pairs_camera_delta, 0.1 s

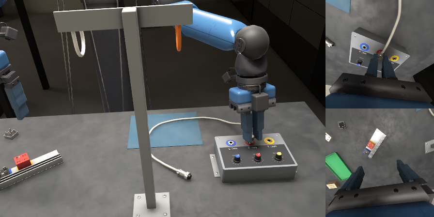R -336 3 595, 5 83 55, 98 6 -18, 94. L 220 65 711, 11 94 33, 97 -18 18, 17. Camera 530, -5 -83 -55

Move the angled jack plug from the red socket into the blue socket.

R: position x=-2 y=-2 z=+1 rotation rx=-0.1 ry=+0.1 rz=-0.1 | L: position x=-2 y=-21 z=-13 rotation rx=-0.4 ry=+0.2 rz=-0.2 grip=-17
